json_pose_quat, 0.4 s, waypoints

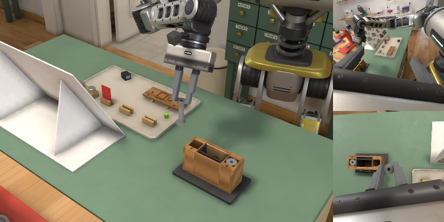R 556 -212 187, 48 -4 -88, -9 -100 0, 24. L 268 106 363, 9 -96 -26, -92 1 -38, 110. Base. Camera 1365 30 734, -78 -27 -57, -33 94 0
{"right": {"position": [0.556, -0.212, 0.187], "rotation": [0.012, 0.967, -0.045, 0.249], "gripper": 0.024}, "left": {"position": [0.268, 0.106, 0.363], "rotation": [0.309, 0.467, -0.640, 0.526], "gripper": 0.110}, "base": [0.000, 0.000, 0.000]}

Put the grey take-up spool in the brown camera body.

{"right": {"position": [0.590, -0.164, 0.168], "rotation": [-0.006, 0.967, 0.009, 0.253], "gripper": 0.001}, "left": {"rotation": [0.310, 0.467, -0.640, 0.526]}}
